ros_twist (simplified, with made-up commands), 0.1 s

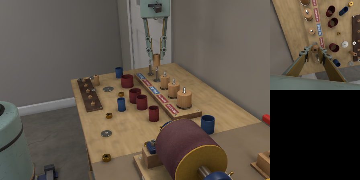R 155 -724 950, 0 0 -100, 34 94 0, 31. Base. Camera -930 -314 1300, 88 -24 -41, -29 -95 -6

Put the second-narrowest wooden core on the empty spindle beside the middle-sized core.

twist: {linear: {x: -0.001, y: -0.005, z: -0.076}, angular: {x: 0.00, y: 0.00, z: 0.00}}
gripper: {position: 0.027}
cmd_vel: {linear: {x: 0.000, y: 0.000}, angular: {z: 0.00}}
